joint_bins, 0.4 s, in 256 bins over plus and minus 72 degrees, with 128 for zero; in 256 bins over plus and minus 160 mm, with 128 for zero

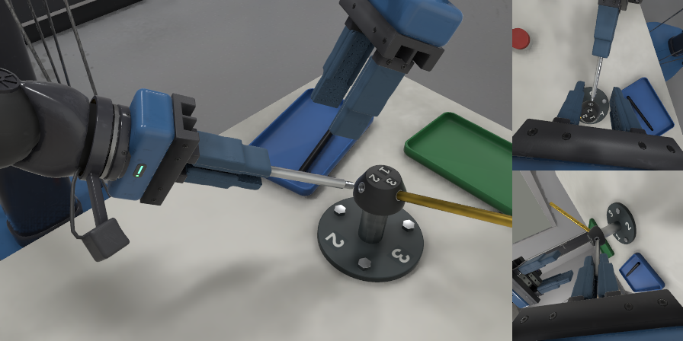R joints -10 23 55 68 -51 -166, 643 50 142, 41 81 -42, -35 -29 -89, 9. L joints 0 56 24 23 -89 62, 675 125 194, -15 -40 -91, -90 44 -4, 40. Torso joints 845. Camera 929 -185 498, -55 46 -70, 64 77 0

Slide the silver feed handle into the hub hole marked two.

126 131 123 130 130 126 19 128 127 130 128 127 129 109 128
